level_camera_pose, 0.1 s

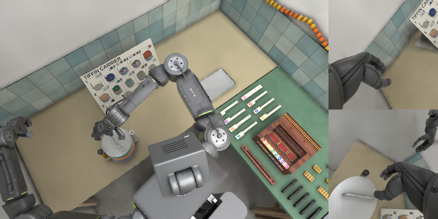R -269 976 262, 0 100 0, -97 0 -24, 40, tips 13 13 104, 20 65 106, 6 65 105, -9 34 55, -18 33 50. L -568 896 274, 1 100 0, 34 0 -94, 24, tips 13 -21 104, 17 -57 105, 4 -58 105, -10 -58 102, -23 -60 92. Base. Camera 2026, 0 93 37, 100 0 0
R433744316500600500403500476040t500500500i500500500m500500500r500500500l500500500 L358724318501600500534500406024t500500500i500500500m500500500r500500500l500500500 B500500500

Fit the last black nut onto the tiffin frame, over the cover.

R443743330500600500400500490040l500500499 Ll500501500
